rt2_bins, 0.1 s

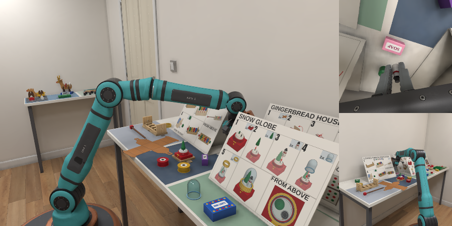R 551 -690 881, 17 3 -98, -12 99 1, 15. Camera -527 -1125 1366, 77 59 -26, 60 -80 -4

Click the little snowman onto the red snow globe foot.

0 119 127 134 127 138 131 255
